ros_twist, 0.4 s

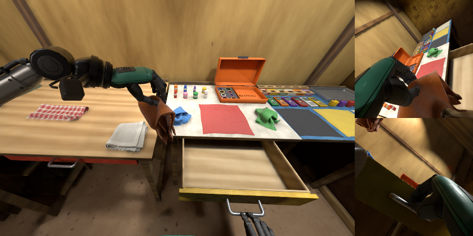R 240 -234 726, 91 -3 -40, 40 -1 91, 0, tips 13 53 120, 22 57 126, 4 58 125, -13 52 121, -28 53 109. L 462 58 1063, 20 -38 -90, -41 81 -43, 5, tips 15 -41 122, 19 -62 126, 3 -61 125, -13 -55 123, -28 -56 109. Base. Head 0 32. Camera 164 0 1261, 75 0 -66, 0 -100 0

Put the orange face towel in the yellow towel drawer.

right_twist: {linear: {x: -0.021, y: -0.013, z: 0.033}, angular: {x: 0.00, y: 0.00, z: 0.00}}
right_gripper: {position: 0.012}
right_thumb: {thumb_x: -0.001, thumb_y: -0.042, thumb_z: 0.006}
right_index: {index_x: 0.000, index_y: 0.021, index_z: 0.004}
right_middle: {middle_x: 0.001, middle_y: 0.014, middle_z: 0.002}
right_ring: {ring_x: 0.000, ring_y: 0.021, ring_z: -0.001}
right_little: {little_x: 0.000, little_y: 0.021, little_z: 0.000}
left_twist: {linear: {x: 0.000, y: 0.000, z: 0.000}, angular: {x: 0.00, y: 0.00, z: 0.00}}
left_gripper: {position: 0.000}
left_thumb: {thumb_x: 0.000, thumb_y: 0.000, thumb_z: 0.000}
left_index: {index_x: 0.000, index_y: 0.000, index_z: 0.000}
left_middle: {middle_x: 0.000, middle_y: 0.000, middle_z: 0.000}
left_ring: {ring_x: 0.000, ring_y: 0.000, ring_z: 0.000}
left_little: {little_x: 0.000, little_y: 0.000, little_z: 0.000}
cmd_vel: {linear: {x: 0.000, y: 0.000}, angular: {z: 0.000}}
head: {pan: 0.00, tilt: 0.00}
